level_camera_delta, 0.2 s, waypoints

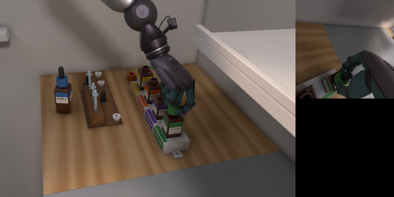R 95 414 632, -1 100 2, 81 2 -59, 25, tips 17 26 124, 24 66 125, 7 65 124, -10 41 57, -22 41 52. Base. Camera 534, 4 53 85, 100 -7 0

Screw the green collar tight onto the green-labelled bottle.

R500500502498574500485t500512497i498493499m500494498r500500500l500501499 B500500500
